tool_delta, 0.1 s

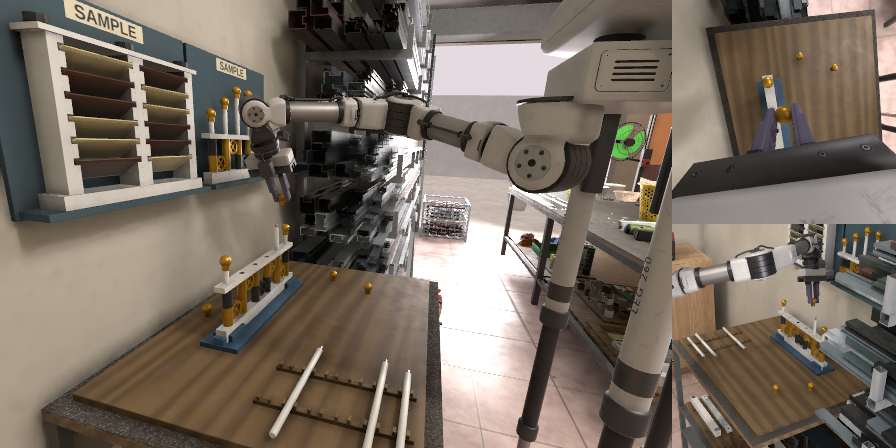R -137 145 881, 23 91 33, 96 -17 -21, 21. Base. Camera 447, 1 24 97, 100 -4 0

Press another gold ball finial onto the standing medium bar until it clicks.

R493482523499500501479 B500500500
